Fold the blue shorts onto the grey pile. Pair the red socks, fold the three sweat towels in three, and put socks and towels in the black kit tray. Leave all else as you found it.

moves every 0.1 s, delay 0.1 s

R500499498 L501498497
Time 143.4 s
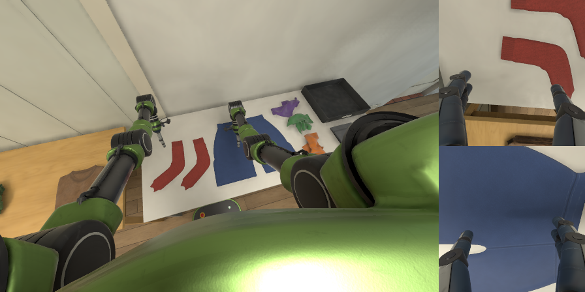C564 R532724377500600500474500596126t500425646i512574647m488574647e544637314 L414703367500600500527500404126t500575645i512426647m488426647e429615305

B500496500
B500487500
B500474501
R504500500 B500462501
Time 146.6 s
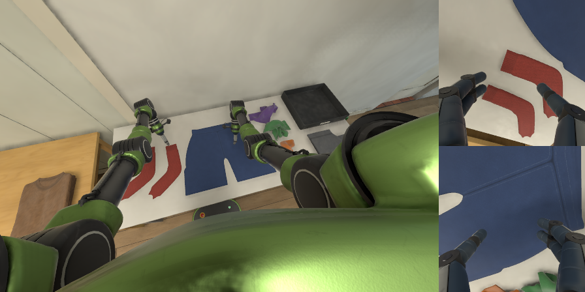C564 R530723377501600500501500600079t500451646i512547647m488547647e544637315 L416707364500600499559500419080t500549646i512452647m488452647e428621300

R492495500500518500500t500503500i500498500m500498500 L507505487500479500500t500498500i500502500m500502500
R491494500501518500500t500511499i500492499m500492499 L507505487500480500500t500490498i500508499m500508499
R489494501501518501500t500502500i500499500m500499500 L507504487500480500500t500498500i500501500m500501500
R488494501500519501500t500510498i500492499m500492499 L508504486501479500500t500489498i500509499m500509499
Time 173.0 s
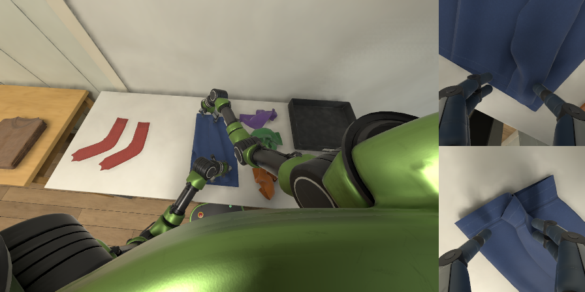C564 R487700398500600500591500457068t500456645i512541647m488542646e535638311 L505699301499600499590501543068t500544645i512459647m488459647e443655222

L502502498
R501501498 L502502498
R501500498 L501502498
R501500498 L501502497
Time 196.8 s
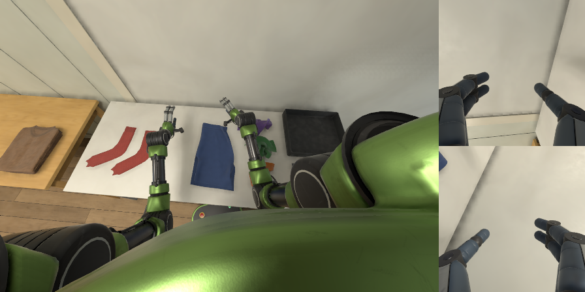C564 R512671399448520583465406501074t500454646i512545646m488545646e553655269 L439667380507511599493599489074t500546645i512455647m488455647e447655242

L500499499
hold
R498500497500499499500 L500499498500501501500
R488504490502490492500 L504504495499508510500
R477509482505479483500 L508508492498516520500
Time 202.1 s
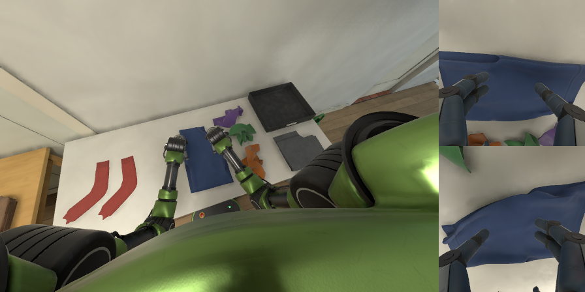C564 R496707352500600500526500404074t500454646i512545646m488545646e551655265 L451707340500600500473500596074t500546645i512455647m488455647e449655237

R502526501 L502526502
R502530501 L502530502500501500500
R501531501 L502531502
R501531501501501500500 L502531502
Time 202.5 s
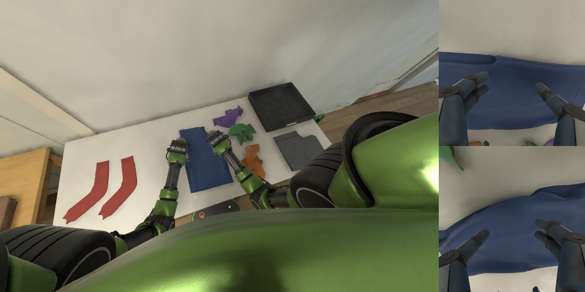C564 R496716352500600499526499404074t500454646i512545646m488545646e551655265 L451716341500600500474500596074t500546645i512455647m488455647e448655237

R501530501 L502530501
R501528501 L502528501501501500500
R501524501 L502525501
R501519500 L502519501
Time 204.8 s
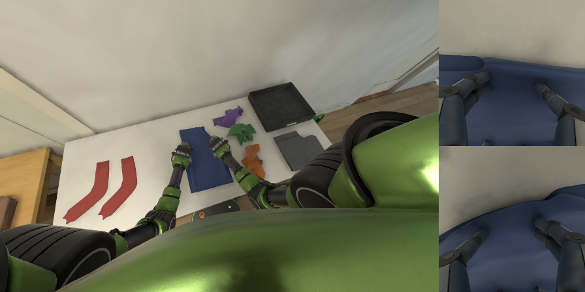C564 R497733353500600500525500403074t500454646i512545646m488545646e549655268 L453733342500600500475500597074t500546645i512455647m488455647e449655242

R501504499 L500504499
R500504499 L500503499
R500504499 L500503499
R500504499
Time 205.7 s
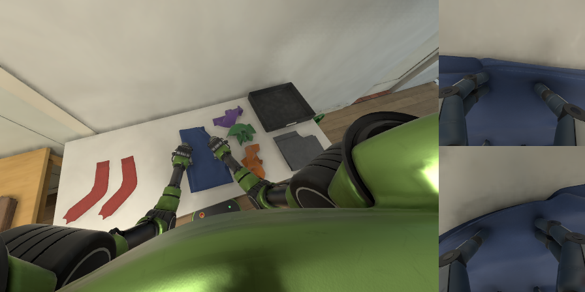C564 R497735354500600500526500403075t500454645i512546646m488546646e549655269 L452735343500600500475500597075t500546645i512455646m488454646e449655243

L500502499
hold
Lt500501501
R501503498t500504500i500496500m500496500 Lt500496500i500504500m500505500
Rt500505500i500495500m500495500 Lt500495500i500505500
R501502498t500505500 L500503498i500505500m500505500
Rt500505500i500495500m500495500 Lt500495500i500505500m500505500
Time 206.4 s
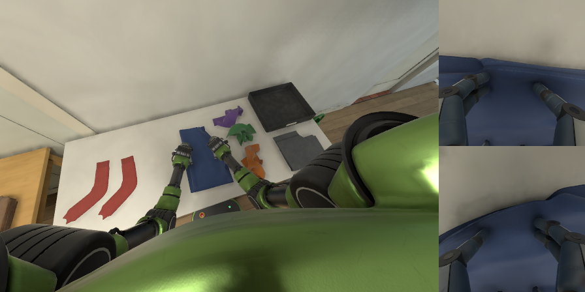C564 R497735354500600500525500403071t500456645i512544646m488544646e549655269 L453735343500600500475500597070t500544645i512456646m488456646e449655243

Rt500505500i500495500m500495500 Lt500495500i500505500m500505500
R500503499t500505500i500495500m500495500 Lt500495500i500505500m500505500
Rt500505500i500495500m500495500 Lt500495500i500505500m500505500
Rt500505500i500495500m500495500 Lt500495500i500505500m500505500
Rt500505500i500495500m500495500 Lt500495500i500505500m500505500
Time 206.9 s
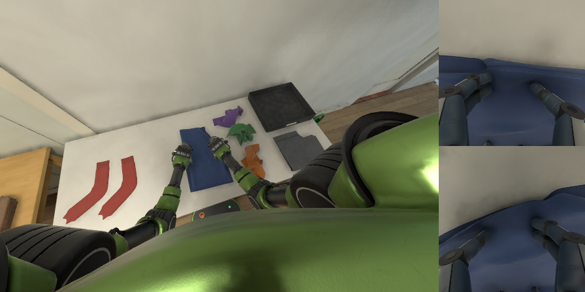C564 R497735354500600500525500403061t500461645i512540646m488540646e549655269 L453735343500600500475500597061t500538645i512461646m488460646e449655243

Rt500505500i500495500m500495500 Lt500495500i500505501m500505501
Rt500505500m500495500 Lt500495500i500505501m500505501
R501502499t500505500i500495500m500495500 Lt500495500m500505500
Rt500505500 Lt500495500i500505500m500505500
R501503499t500505500i500495500m500495500 Lt500495500i500505500m500505500
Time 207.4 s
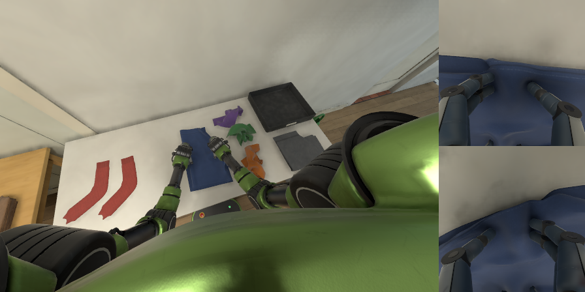C564 R496735354500600500525500403054t500465645i512536646m488536646e549655269 L453734343500600500475500597053t500534646i512464647m488464647e449655243

Rt500505500 Lt500495500i500505500m500505500
Rt500505500i500496500m500495500 Lt500495500i500505500m500505500
Rt500505500i500496501 Lt500495500i500505500m500505500
Rt500505500i500496501m500496501 Lt500495500i500505500m500505500
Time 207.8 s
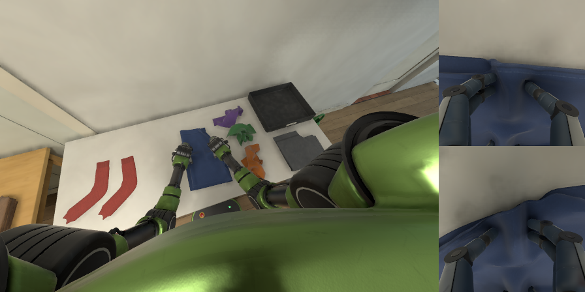C564 R497735354500600500525500403047t500469646i512533646m488533646e549655269 L453734343500600500475500597046t500530646i512468647m488467647e449655243

Rt500505500i500496500m500496500 Lt500495500i500505500m500505500
Rt500505500i500495500m500495500 Lt500495500i500505500m500505500
Rt500505500i500495500m500495500 Lt500494500i500505500m500505500
Rt500505500i500495500m500495500 Lt500494500i500505500m500505500
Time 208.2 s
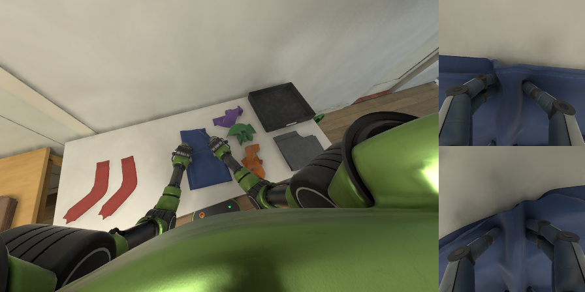C564 R497734354500600500525500403039t500474646i512530646m488529646e549655269 L453734343500600500475500597037t500526646i512472647m488471647e449655243

Rt500505500i500495500m500495500 L500503498t500494500i500505500m500505500
Rt500505500i500495500m500495500 Lt500494500i500505500m500505500
R501502498t500505500m500495500 Lt500494500i500505500m500505500
Rt500505500i500496500m500496500 Lt500494500i500505500m500505500
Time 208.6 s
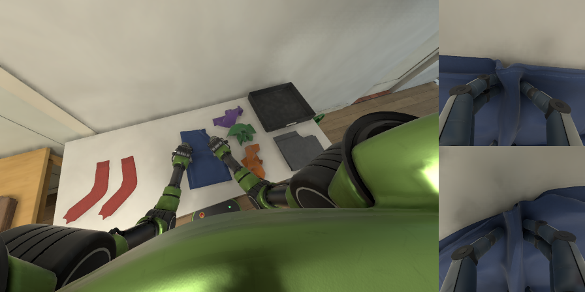C564 R497734354500600500525500403029t500479646i512525646m488525646e549655269 L453734343500600500475500597027t500520646i512476647m488475647e449655243

R501503498t500505500i500496500m500496500 Lt500494499i500505500m500505500
Rt500505500i500496500m500496500 Lt500493499i500505500m500505500
Rt500505500i500496500m500496500 Li500505500m500505500
Rt500505500i500496500m500495500 Lt500494500i500505500m500505500
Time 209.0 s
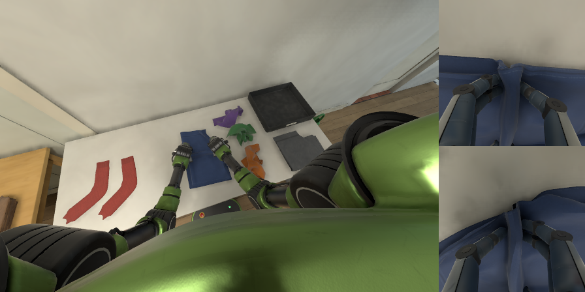C564 R497734354500600500525500403021t500484646i512522646m488521646e549655269 L453734343500600500475500597018t500515646i512480647m488479647e449655243

Rt500506500i500496500 Lt500497500i500505500m500506500
Rt500506500i500495500m500495500 Lt500500499i500506500m500506500
Rt500506499m500495500 Lt500500499i500506499m500506499
Rt500500499i500495500m500495500 Li500507499m500507499
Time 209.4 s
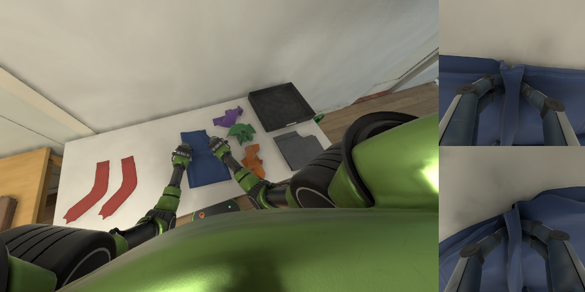C564 R497734354500600500525501403013t500489646i512519647m488518647e549655269 L453734343500600500475500597015t500514646i512483647m488482647e449655243

Ri500495500m500494500 L500503499i500507499m500507499
Ri500495500m500494500 Li500501500
Ri500494500m500494500 Lt500499500m500506500
Ri500494500m500493500 Lm500506499
Rt500501500i500494499m500499499 Lt500498499i500503499m500503499
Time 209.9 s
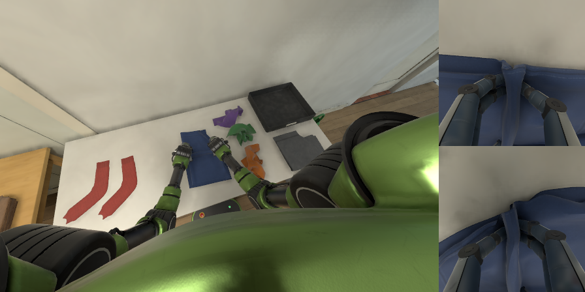C564 R497734354500600500525500403011t500487646i512515647m488514647e549655269 L453734343500600500475500597013t500515646i512484647m488486647e449655243

R500503500t500501500i500493499 L499503499t500489496i500509497m500509496
Rt500501500i500493499 Lt500481491i500516494m500515493
Rt500505498i500496498m500495498 Lt500476488i500520492m500519491
Rt500514494i500490495m500488496
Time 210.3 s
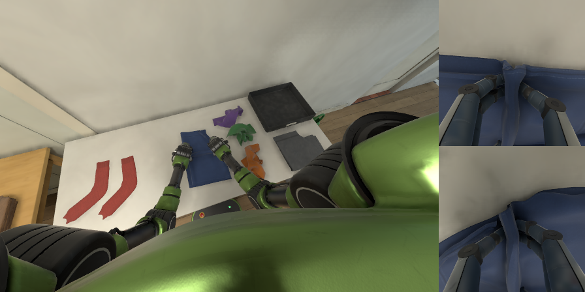C564 R497734354500600500525500403010t500486646i512512647m488514647e549655269 L453734343500600500475500597006t500511644i512487646m488489646e449655243

Rt500521489i500484492m500482493 Li500516493
Rt500522488i500482492m500482492 L500503499
Rt500521489
Lt500482490
R501503499
hold
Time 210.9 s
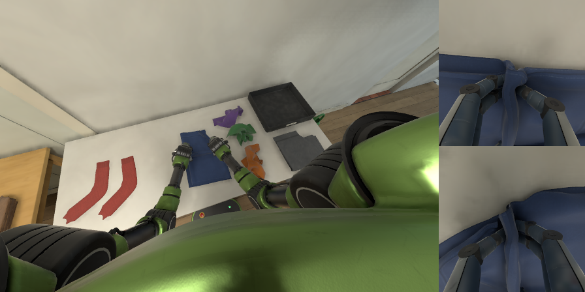C564 R497735354500600500526500403004t500489644i512510646m488511646e549655269 L453735343500600500475500597004t500510643i512488646m488490646e449655243

hold
hold
hold
hold
R501504499
hold
R501503499
hold
L500504499
hold
L500503498
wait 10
R501495499 L500495499
R501486499 L500486499
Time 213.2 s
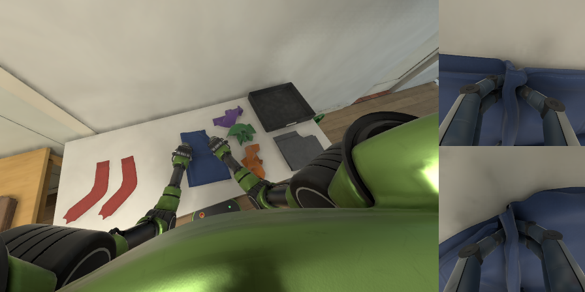C564 R497735354500600500525500403004t500489644i512510646m488511646e549655269 L453735343500600500475500597004t500510643i512488646m488490646e449655243

R500473499 L499473499
R500463499 L500463499t500482491
R500458498 L500458498
R501456499 L500457498
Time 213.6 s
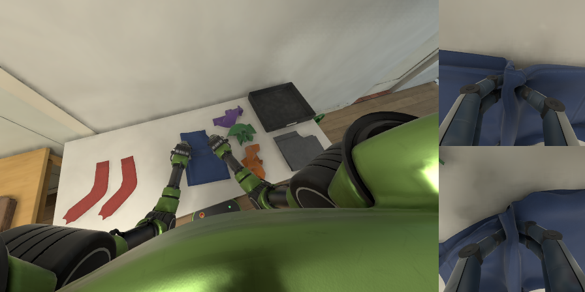C564 R497727353500600500525500403004t500489644i512510646m488511646e550655266 L453727342500600500475500597003t500509643i512489646m488490646e449655240

R501457499 L500457499
R500457500 L500457499
R500457500 L500457499
R500457500 L499457499
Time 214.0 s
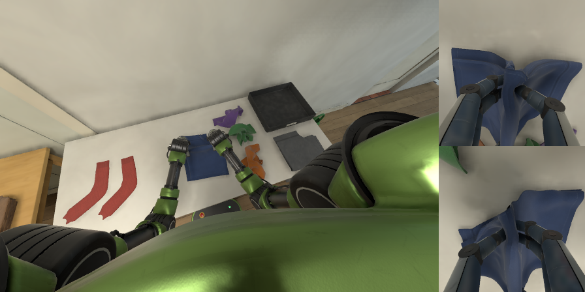C564 R497712353500600500525500403004t500489644i512510646m488511646e551655265 L453712342500600500475500597003t500509643i512489646m488490646e449655239

R500457498 L500457499
R500457498 L500457498
R501457497 L501456497
R501457497 L501457497
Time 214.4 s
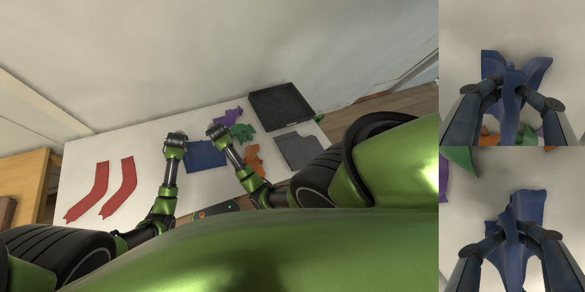C564 R497697353500600500525500403004t500489644i512510646m488511646e550655266 L452697342500600500475500597003t500510643i512489646m488490646e449655239

R501457496 L501457496
R501457496 L501457495
R502458493 L501457492
R503459489 L502459489
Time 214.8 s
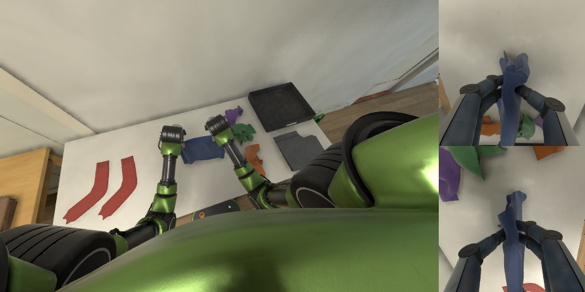C564 R497682352500600500525501403004t500489644i512510646m488511646e549655268 L453682341500600500475500597003t500510643i512489646m488490646e449655242

R504462487 L503463487
R504467486 L504468486
R504475488 L503475488
R503482490 L502482490
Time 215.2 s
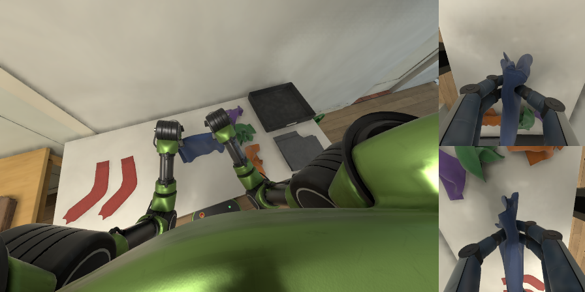C564 R498669348500600500526501403004t500489644i512510646m488511646e547655270 L454669337500600500475500597003t500510643i512489646m488490646e450654244

R502490494 L501489494
R501495497
hold
hold
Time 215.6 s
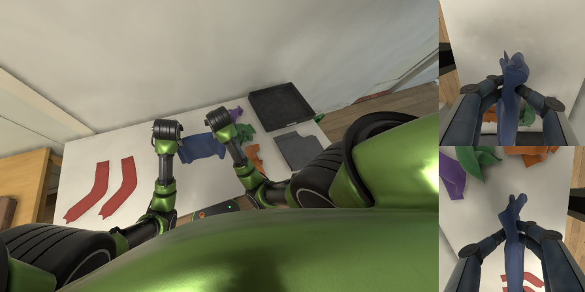C564 R499664346500600500525500403004t500489644i512510646m488511646e547655270 L454664335500600500475500597003t500510643i512489646m488490646e450654245

hold
hold
hold
hold
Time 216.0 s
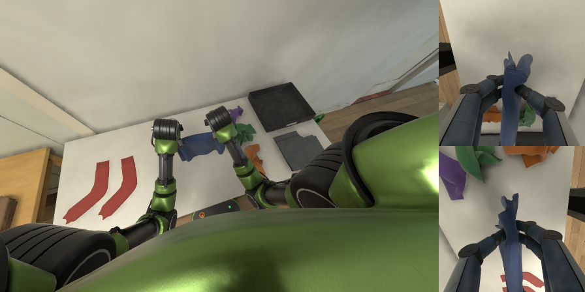C564 R499664346500600500525500403004t500489644i512510646m488511646e547655270 L454664335500600500475500597003t500510643i512489646m488490646e450654245

hold
hold
hold
hold
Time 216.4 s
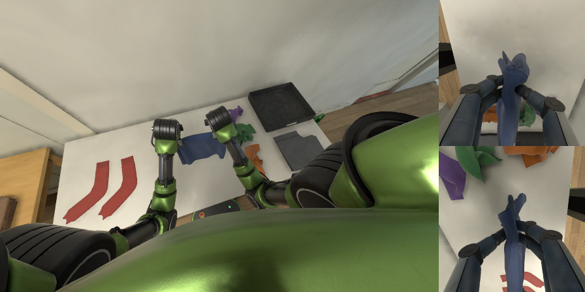C564 R499664346500600500525500403004t500489644i512510646m488511646e547655270 L454664335500600500475500597003t500510643i512489646m488490646e450654245

hold
hold
hold
hold
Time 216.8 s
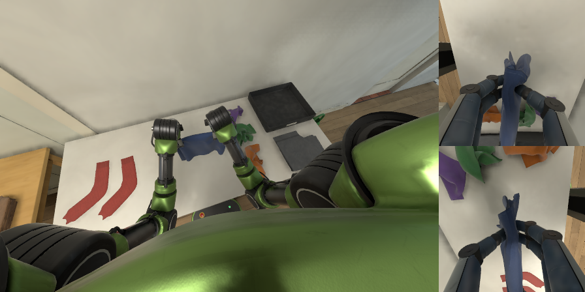C564 R499664346500600500525500403004t500489644i512510646m488511646e547655270 L454664335500600500475500597003t500510643i512489646m488490646e450654245

hold
hold
hold
hold
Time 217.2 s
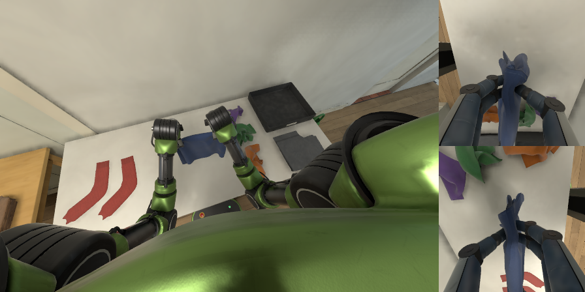C564 R499664346500600500525500403004t500489644i512510646m488511646e547655270 L454664335500600500475500597003t500510643i512489646m488490646e450654245

hold
hold
hold
hold
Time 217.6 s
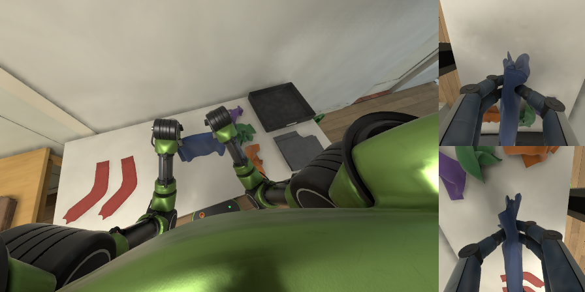C564 R499664346500600500525500403004t500489644i512510646m488511646e547655270 L454664335500600500475500597003t500510643i512489646m488490646e450654245

hold
hold
hold
hold
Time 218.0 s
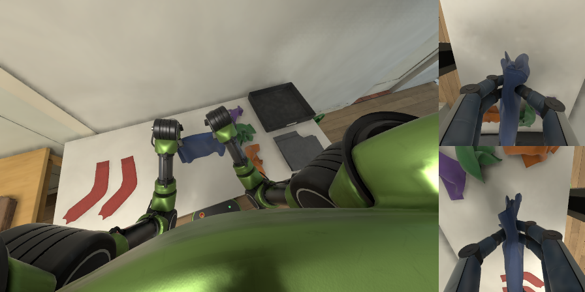C564 R499664346500600500525500403004t500489644i512510646m488511646e547655270 L454664335500600500475500597003t500510643i512489646m488490646e450654245

hold
hold
hold
hold
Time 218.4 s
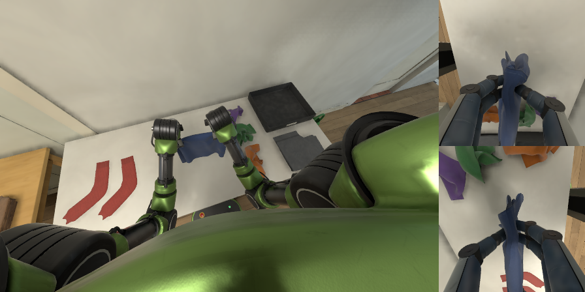C564 R499664346500600500525500403004t500489644i512510646m488511646e547655270 L454664335500600500475500597003t500510643i512489646m488490646e450654245

hold
hold
hold
hold
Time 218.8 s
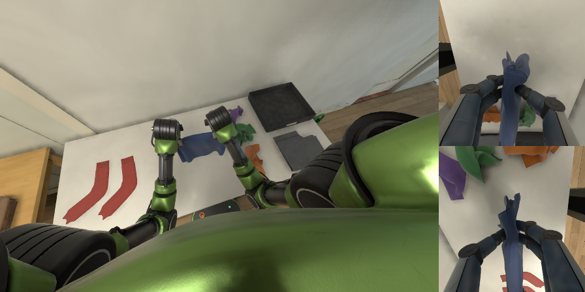C564 R499664346500600500525500403004t500489644i512510646m488511646e547655270 L454664335500600500475500597003t500510643i512489646m488490646e450654245

hold
hold
hold
hold
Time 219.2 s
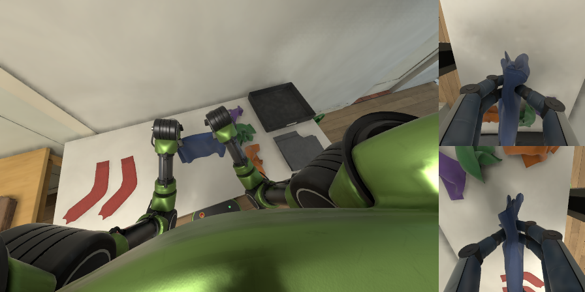C564 R499664346500600500525500403004t500489644i512510646m488511646e547655270 L454664335500600500475500597003t500510643i512489646m488490646e450654245

hold
hold
hold
hold
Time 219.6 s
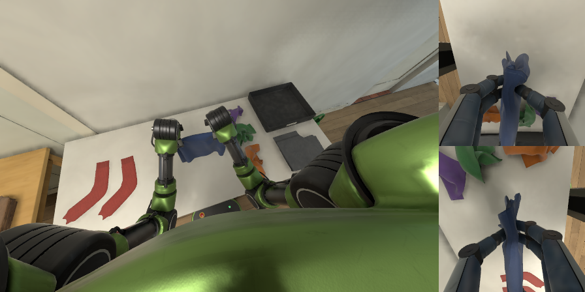C564 R499664346500600500525500403004t500489644i512510646m488511646e547655270 L454664335500600500475500597003t500510643i512489646m488490646e450654245

hold
hold
hold
hold
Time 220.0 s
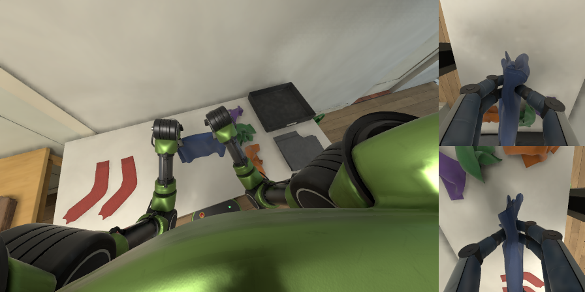C564 R499664346500600500525500403004t500489644i512510646m488511646e547655270 L454664335500600500475500597003t500510643i512489646m488490646e450654245

hold
hold
hold
hold
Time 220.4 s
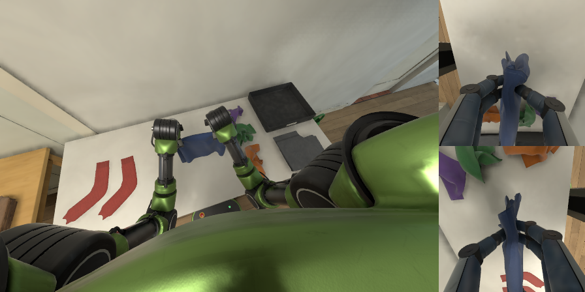C564 R499664346500600500525500403004t500489644i512510646m488511646e547655270 L454664335500600500475500597003t500510643i512489646m488490646e450654245

hold
hold
hold
hold
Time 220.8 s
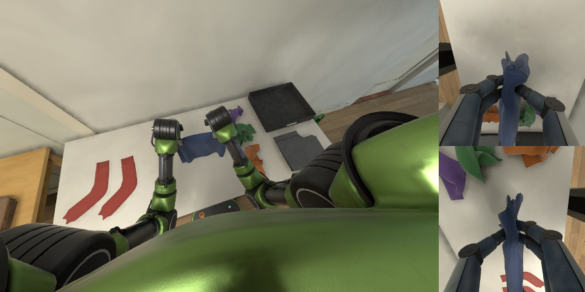C564 R499664346500600500525500403004t500489644i512510646m488511646e547655270 L454664335500600500475500597003t500510643i512489646m488490646e450654245

hold
B500499500
B499495500
B497489501
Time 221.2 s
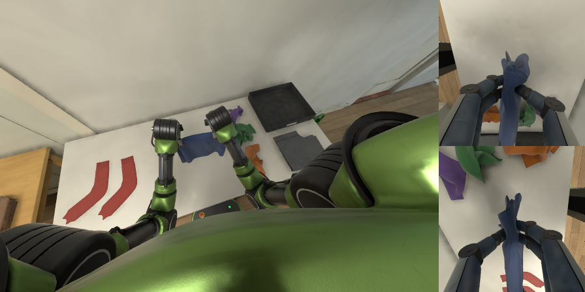C564 R499664346500600500525500403004t500489644i512510646m488511646e547655270 L454664335500600500475500597003t500510643i512489646m488490646e450654245

B496482501
B495476501
B494470502
B492465502
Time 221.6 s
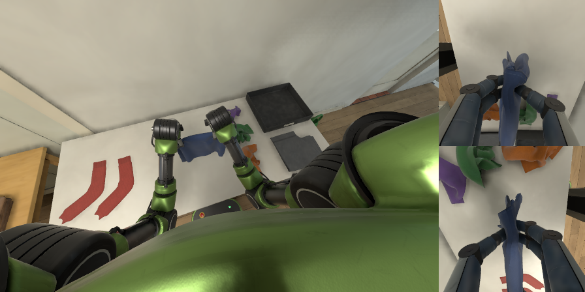C564 R500664346500600500525500403004t500489644i512510646m488511646e548655270 L455664335501600500475500597003t500510643i512489646m488490646e451654245

B491460502
B490455503
B489450504
B488446504
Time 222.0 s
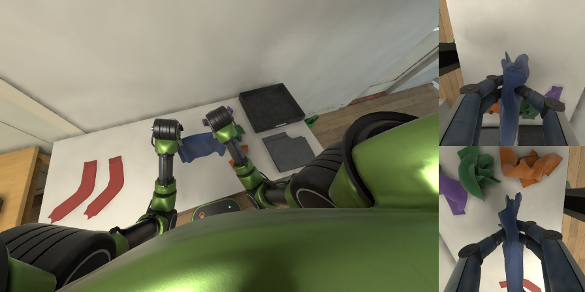C564 R499664346500600500525500403004t500489644i512510646m488511646e548655270 L455664335501600500475500597003t500510643i512489646m488490646e451654245

B488442503
B487439503
B486436504
B485434504
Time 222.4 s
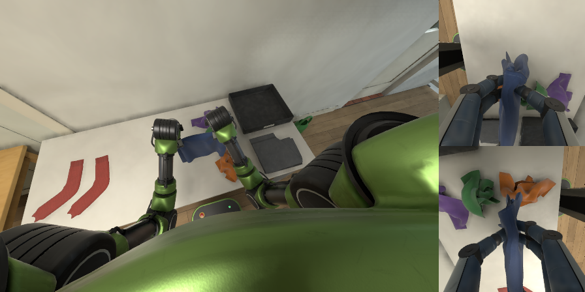C564 R499664346500600500525500403004t500489644i512510646m488511646e547655270 L454664335500600500475500597003t500510643i512489646m488490646e450654245

B485432504
B485431505
B485430505
B485430504
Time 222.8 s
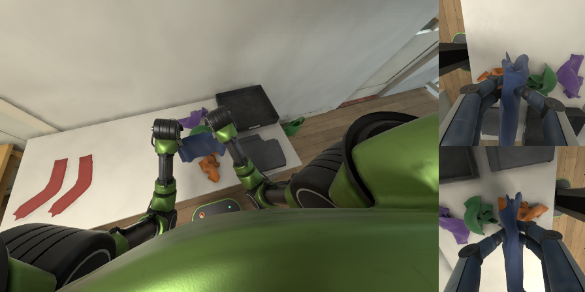C564 R499664346500600500525500403004t500489644i512510646m488511646e547655270 L454664335500600500475500597003t500510643i512489646m488490646e450654245

B485431504
B485432504
B485433504
B486435504
